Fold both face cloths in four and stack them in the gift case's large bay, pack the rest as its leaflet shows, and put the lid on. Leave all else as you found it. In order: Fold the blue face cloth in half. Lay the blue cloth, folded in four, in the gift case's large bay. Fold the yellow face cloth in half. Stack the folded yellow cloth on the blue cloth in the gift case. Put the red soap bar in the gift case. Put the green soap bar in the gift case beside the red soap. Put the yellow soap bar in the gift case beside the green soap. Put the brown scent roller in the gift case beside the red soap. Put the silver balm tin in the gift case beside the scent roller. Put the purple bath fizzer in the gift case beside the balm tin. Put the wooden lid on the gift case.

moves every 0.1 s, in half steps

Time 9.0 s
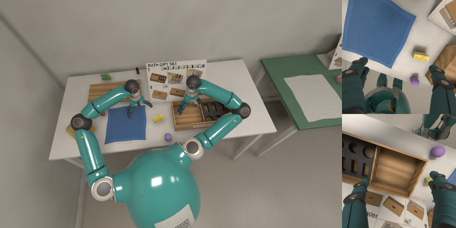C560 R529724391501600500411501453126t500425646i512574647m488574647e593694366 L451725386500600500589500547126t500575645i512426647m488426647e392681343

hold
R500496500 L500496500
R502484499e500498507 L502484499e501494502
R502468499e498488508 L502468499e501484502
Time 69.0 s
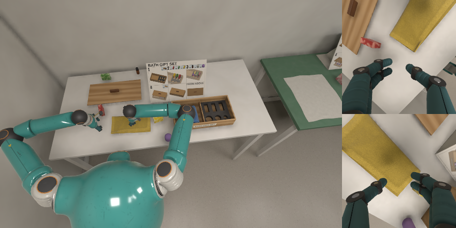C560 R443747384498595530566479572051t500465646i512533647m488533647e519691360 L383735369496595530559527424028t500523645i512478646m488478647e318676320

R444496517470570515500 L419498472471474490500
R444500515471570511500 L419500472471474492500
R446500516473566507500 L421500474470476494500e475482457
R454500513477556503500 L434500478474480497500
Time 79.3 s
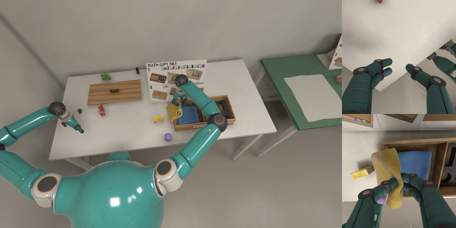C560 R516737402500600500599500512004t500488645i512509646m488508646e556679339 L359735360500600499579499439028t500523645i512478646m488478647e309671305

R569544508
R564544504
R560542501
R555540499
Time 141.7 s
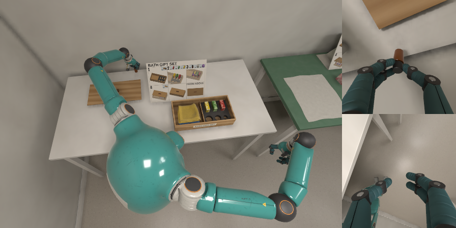C560 R642730315500600500566500425030t500476645i512523647m488523647e600677253 L426746505510592539404498529013t500514645i512484647m488485646e396665420

L493432420491518508500
L494444404486522509500
L496458393484524510500e471444442
L497472385482526511500e472452441
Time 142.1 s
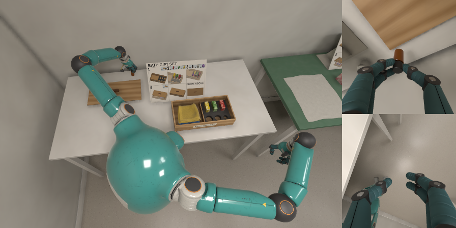C560 R642731315500600500566500425030t500476645i512523647m488523647e600677253 L425736483509595529410495544013t500514645i512484647m488485646e389650408

L500484382481528510500
L502490379481528510500
L507492381482528508500
L506494381481528507500
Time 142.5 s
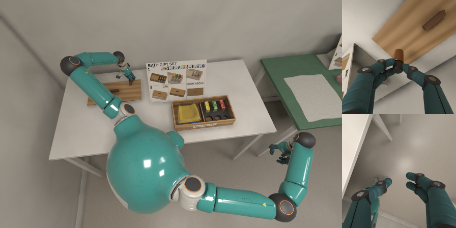C560 R642730315500600500566500425030t500476645i512523647m488523647e600677253 L425734457506599515422495562013t500514645i512484647m488485646e386641396

L507494381481528507500e487474451
L518494388482528505500e489482458
L533494396482528503500e494488471
L554494409483528501500e500498494
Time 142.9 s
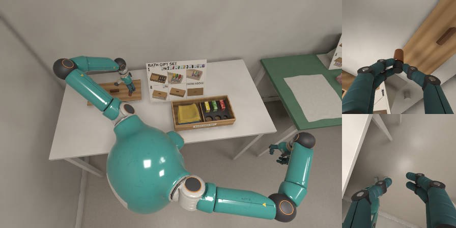C560 R642731315500600500566500425030t500476645i512523647m488523647e600677253 L430733433504600502436501577013t500514645i512484647m488485646e384636387

L573492423486528501500e502508515
L591494436487526499500e509522545
L604496448489526498500
L612494457491526495500
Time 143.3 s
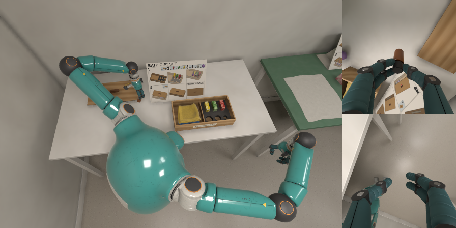C560 R642730315500600500566500425030t500476645i512523647m488523647e600677253 L450731420504600493453508588013t500514645i512484647m488485646e385640395

L615498466491528495500
L619498474492528493500
L621500481494526492500
L621500484495526490500
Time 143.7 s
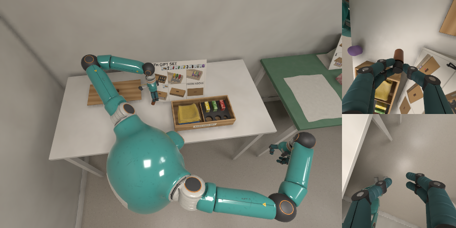C560 R642731315500600500566500425030t500476645i512523647m488523647e600677253 L475731415506599487472514595013t500514645i512484647m488485646e396657417

Re500498500 L621500484498526490500e596596585
L621500484499526489500e608584568
L622502482499526489500e615570554
L622502482501526490500
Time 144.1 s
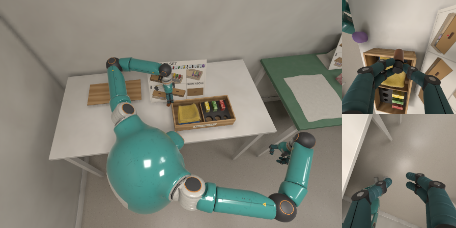C560 R642731315500600500566500425030t500476645i512523647m488523647e600677253 L501731411510598485492516598013t500514645i512484647m488485646e419676433

L621500484502526489500
L619500482503526487500
L617500483503526487500
L619500482505526488500
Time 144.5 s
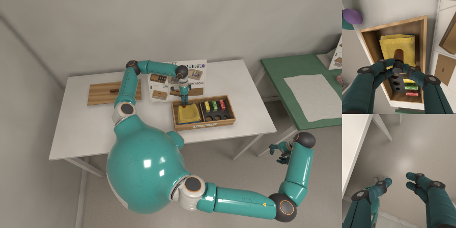C560 R642730315500600500566500425030t500476645i512523647m488523647e600677253 L524730408515598484510514598013t500514645i512484647m488485646e444685436

L618502484505524488500
L619502482505524488500
L618500484503526487500
L618500484503526487500
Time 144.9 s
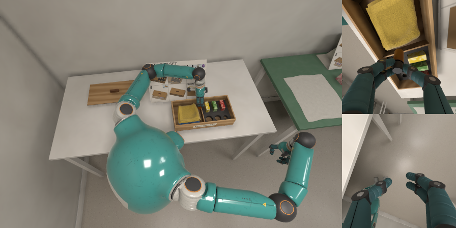C560 R642730315500600500566500425030t500476645i512523647m488523647e600677253 L553730404520597484532509594013t500514645i512484647m488485646e467689432

L620500485503524487500
L621500484504522490500
L618502487502518491500
L611514486502512494500
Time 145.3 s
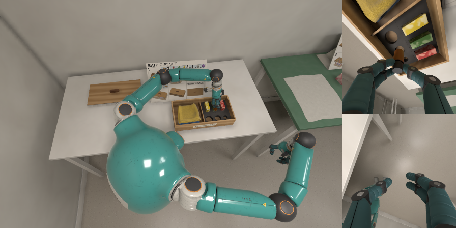C560 R642731315500600500566500425030t500476645i512523647m488523647e600677253 L579731401523595482547505588013t500514645i512484647m488485646e489688421

L600528487501508496500
L580546491
L561558495
L537562498
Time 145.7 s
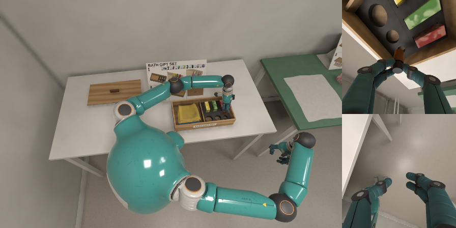C560 R642731315500600500566500425030t500476645i512523647m488523647e600677253 L595741398524595481549505587013t500514645i512484647m488485646e505689406

L520552499
L510534501
L504516501
hold
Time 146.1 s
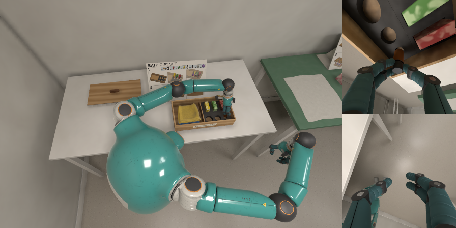C560 R642730315500600500566500425030t500476645i512523647m488523647e600677253 L597747398524595481549505587013t500514645i512484647m488485646e508692401

hold
hold
L500500500501500498500t500488495i500513495m500510496
L499504502501500496500
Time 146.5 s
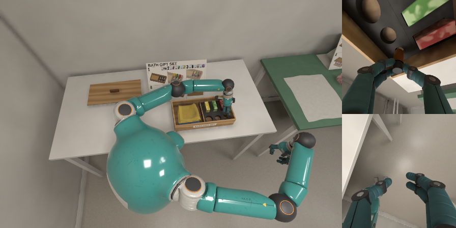C560 R642731315500600500566500425030t500476645i512523647m488523647e600677253 L597747398525595482549504587013t500514645i512484647m488485646e508693402

L497508500498500493500
L499510502
L500510500498500496500
L500510500
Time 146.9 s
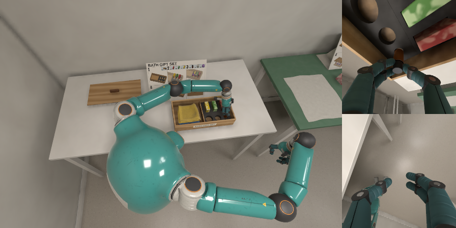C560 R642731315500600500566500425030t500476645i512523647m488523647e600677253 L596749398528594481549503587013t500514645i512484647m488485646e505695404

L499512502500500497500
L500512500
L500512500
L500512500
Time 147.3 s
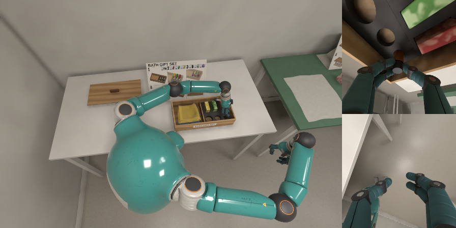C560 R642731315500600500566500425030t500476645i512523647m488523647e600677253 L596752398530594481549502587013t500514645i512484647m488485646e505697405

L500512500
L500512500
L500510500
L500512500
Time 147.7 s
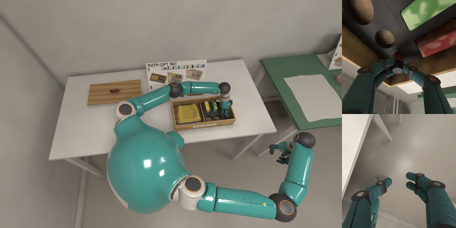C560 R642731315500600500566500425030t500476645i512523647m488523647e600677253 L596754398530594481549502587013t500514645i512484647m488485646e505698404

L500512500
L500512500
L500510500
L498514499
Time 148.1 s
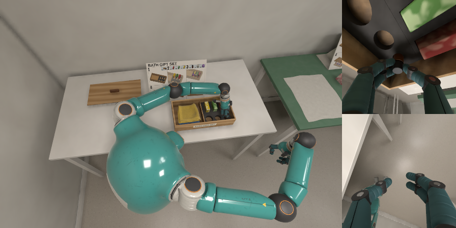C560 R642730315500600500566500425030t500476645i512523647m488523647e600677253 L597756399530594481549502587013t500514645i512484647m488485646e505699404

L500500500
hold
hold
R500496500
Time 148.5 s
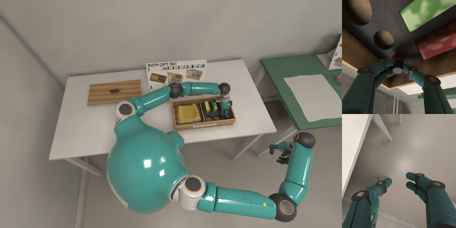C560 R642731315500600500566500425030t500476645i512523647m488523647e600677253 L597756399529594481549502587013t500515645i512484647m488486646e505699404

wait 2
Lt500493497i500508497m500506498
Lt500499500i500501500m500501500
Lt500501500i500499500m500499500
Lt500502500i500497500m500497500
Lt500503500i500496500m500496500
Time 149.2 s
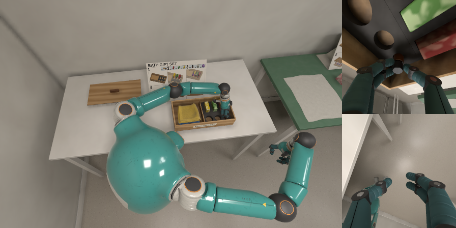C560 R642730315500600500566500425030t500476645i512523647m488523647e600677253 L596756399530594481549502587017t500517646i512482647m488483646e505699404

Lt500505500i500495500m500495500
Lt500505500i500497500
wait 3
Li500501500
hold
hold
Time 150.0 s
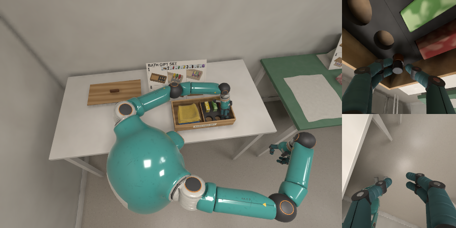C560 R642730315500600500566500425030t500476645i512523647m488523647e600677253 L597756399530594481549502587026t500522646i512479647m488479646e505699404

L498486499t500506500i500494500m500494501
L494470500
L480452504
L462444507499498502500
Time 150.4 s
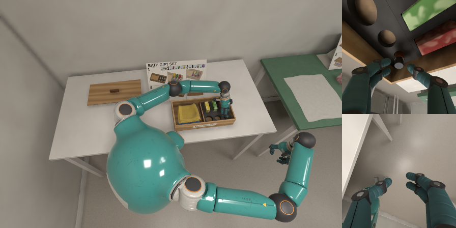C560 R642730315500600500566500425030t500476645i512523647m488523647e600677253 L595750399530594481549502587037t500528646i512474647m488474647e503696407

L437442508
L414452513497496503500
L395468517495494506500
L383482517493494508500
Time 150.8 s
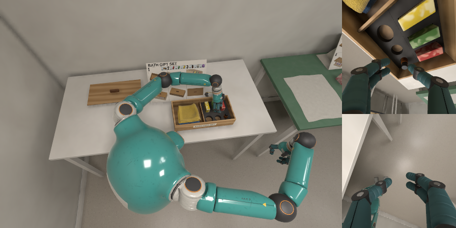C560 R642730315500600500566500425030t500476645i512523647m488523647e600677253 L580740401529594481547504588038t500528646i512473647m488473647e487693422

L376494516492494509500
L375498518491494511500
L374500519489494512500
L374500519491494513500
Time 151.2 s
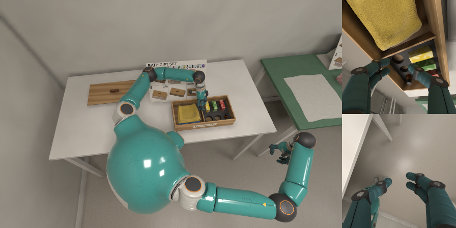C560 R642730315500600500566500425030t500476645i512523647m488523647e600677253 L551739405523594477541512590038t500528646i512473647m488473647e464694432

L375500518492494512500
L375500518492494512500
L375500518492494512500
L375500518492494512500
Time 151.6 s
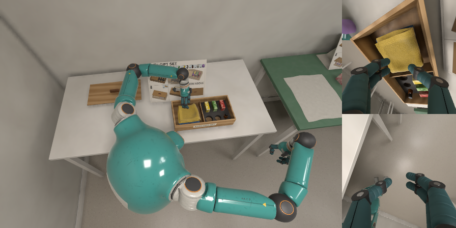C560 R642730315500600500566500425030t500476645i512523647m488523647e600677253 L527739408517595474536519591038t500528646i512473647m488473647e441691436

L374500519494494510500
L374500519495494509500
L375500518496494507500
L375500518498492506500
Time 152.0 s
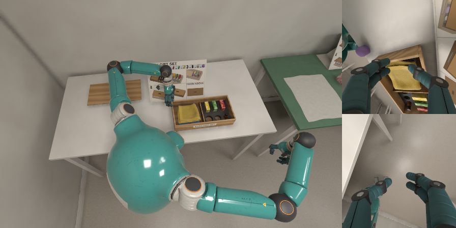C560 R642730315500600500566500425030t500476645i512523647m488523647e600677253 L496739412512595470530525592038t500528646i512473647m488473647e415680432

L375498518499492504500
L375498518500492503500
L374498519502492501500
L375498524503492500500e451376404
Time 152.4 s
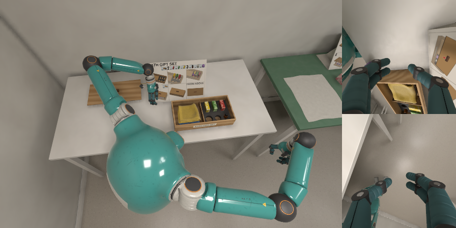C560 R642730315500600500566500425030t500476645i512523647m488523647e600677253 L473739415513595471524525594038t500528646i512473647m488473647e395656416

L377498531505492497500e467398407
L381500539507490495500e476424415
L383500549508490494500e480448429
L393500558509492492500e481472449
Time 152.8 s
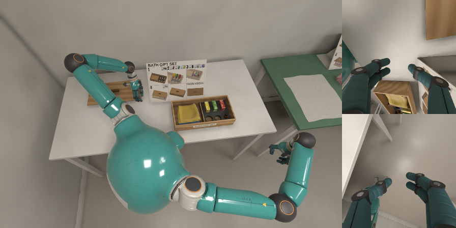C560 R642731315500600500566500425030t500476645i512523647m488523647e600677253 L444739424518595476517521596038t500528646i512473647m488473647e389639398

L408500574512490489500
L423506584511490488500
L444508600511490488500
L465508613511490488500
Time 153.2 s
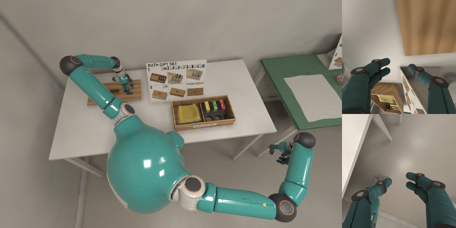C560 R642730315500600500566500425030t500476645i512523647m488523647e600677253 L428739442529595486511511599038t500528646i512473647m488473647e386641396

L481510616511490488500
L492512618511490488500
L506514614509490489500
L518514607508490491500
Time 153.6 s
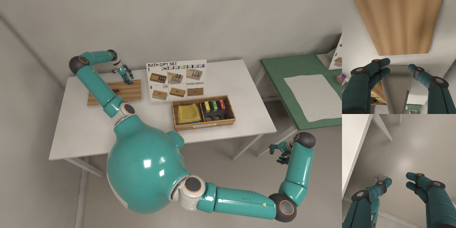C560 R642730315500600500566500425030t500476645i512523647m488523647e600677253 L426742467538592495504504600038t500528646i512473647m488473647e389651408

L532516594507492492500
L544516584507494495500
L550518570504496498500
L556518560
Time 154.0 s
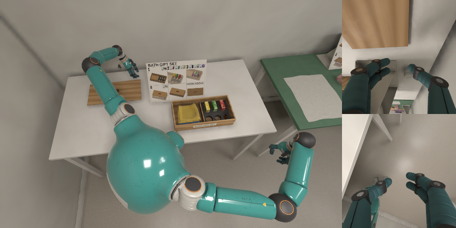C560 R642730315500600500566500425030t500476645i512523647m488523647e600677253 L433744484542591499500501600038t500528646i512473647m488473647e395664419

L562518544
L569518534
L575518524
L580518515
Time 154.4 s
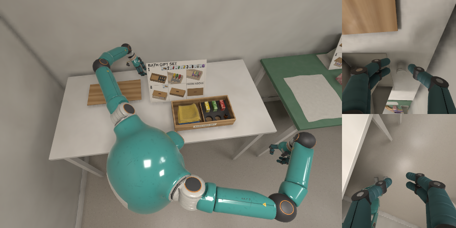C560 R642730315500600500566500425030t500476645i512523647m488523647e600677253 L449749494542591499500501600038t500528646i512473647m488473647e404673426

L580518512501498498500e540518522
L571516510
L558512506
L541510504
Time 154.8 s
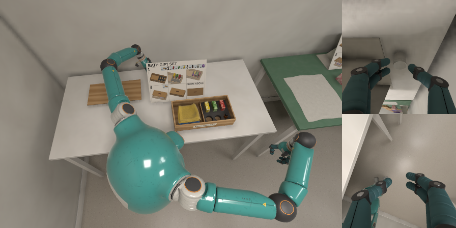C560 R642730315500600500566500425030t500476645i512523647m488523647e600677253 L464752496543591500499501600038t500528646i512473647m488473647e412677430

L523506504
L510502501
hold
hold
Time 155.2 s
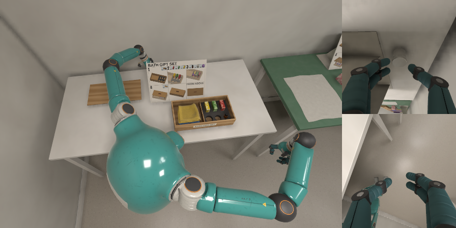C560 R642730315500600500566500425030t500476645i512523647m488523647e600677253 L468753496543590500499500600038t500528646i512473647m488473647e414678431

L500500500
hold
Lt500503500i500497500m500496500
L502502501t500511500i500489500m500489500
L504504501
L507506501
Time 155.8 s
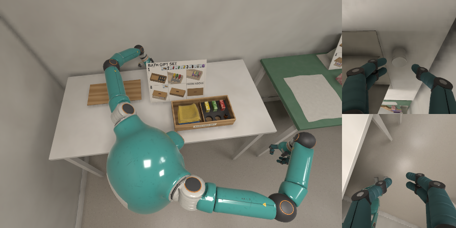C560 R642730315500600500566500425030t500476645i512523647m488523647e600677253 L468753496543590500499500600056t500537646i512464647m488464647e414678431

L507508501502500501500
L509510502
L511512502
L511516502
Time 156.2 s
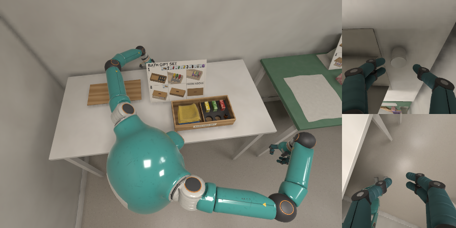C560 R642730315500600500566500425030t500476645i512523647m488523647e600677253 L470756497542591501499500600059t500539646i512462647m488463647e416679432

L510518501
L507522501
L506524502
L504524501
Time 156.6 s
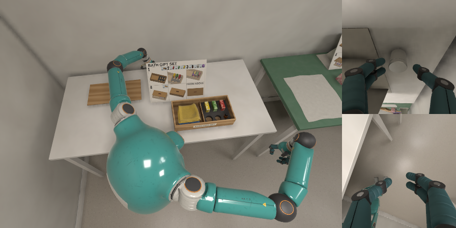C560 R642730315500600500566500425030t500476645i512523647m488523647e600677253 L472760497542591500499500600059t500539646i512462647m488463647e418682433

L504518501
L503510500
hold
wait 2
Lt500495500i500505500m500505500
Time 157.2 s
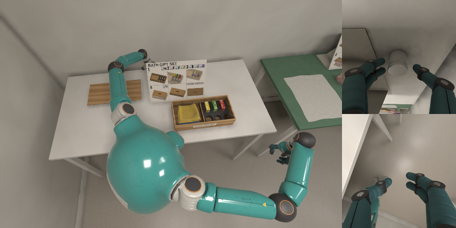C560 R642730315500600500566500425030t500476645i512523647m488523647e600677253 L472762497542591501499500600059t500539646i512462647m488463647e419684433

hold
Lt500495500i500505500m500505500
Lt500495500i500506500m500506500
Lt500495500i500506500m500506500
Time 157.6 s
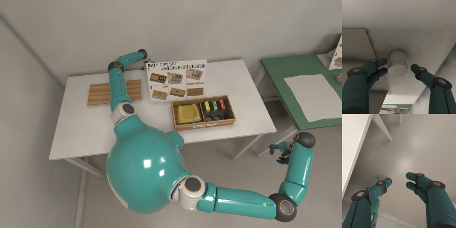C560 R642730315500600500566500425030t500476645i512523647m488523647e600677253 L472762497542591501499500600049t500534646i512468647m488468647e419684433

Lt500495500i500506500m500506500
Lt500494500i500506500m500506500
Lt500494500i500506500m500506500
Lt500494500i500506500m500506500
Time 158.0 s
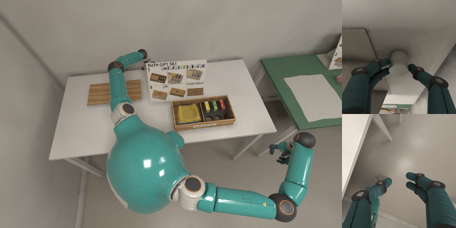C560 R642730315500600500566500425030t500476645i512523647m488523647e600677253 L472762497542591501499500600036t500528646i512474647m488475647e419684433

Lt500498499i500502499m500502499
Lt500493498i500505498m500505498
Lt500487496i500510497m500509497
Lt500483494i500513496m500512496
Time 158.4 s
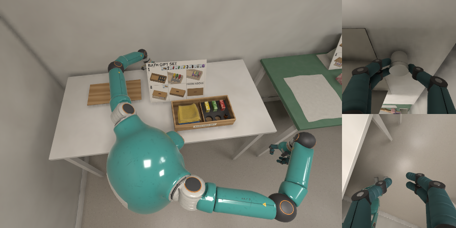C560 R642730315500600500566500425030t500476645i512523647m488523647e600677253 L472762497542591501499500600033t500526646i512476647m488476647e419684433

hold
Lm500513497
Lt500485495i500513496
hold
